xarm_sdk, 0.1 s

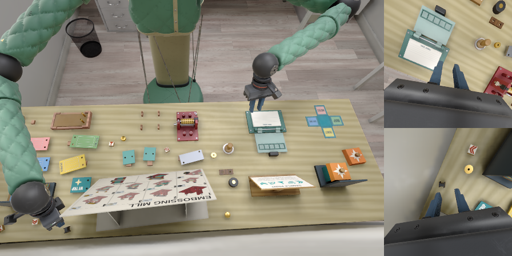R 983 -392 886, 24 -11 -96, -76 -63 -12, 32. L 585 380 951, 29 8 -95, 21 -98 -1, 25. Base. Camera 1026 57 1722, -42 5 -91, 5 100 4
right.set_servo_cartesian([982.5, -391.8, 886.2, -173.0, -13.6, -52.0])
right.set_gripper_position(251)
left.set_servo_cartesian([585.1, 380.1, 950.6, -179.2, -17.7, 12.1])
left.set_gripper_position(197)
base.move(0.0, 0.0, 0.0)

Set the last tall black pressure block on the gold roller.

right.set_servo_cartesian([989.4, -389.7, 868.8, -172.8, -14.0, -51.9])
left.set_servo_cartesian([584.6, 380.2, 950.9, -179.3, -17.8, 12.1])
base.move(-0.1, 0.0, 0.0)
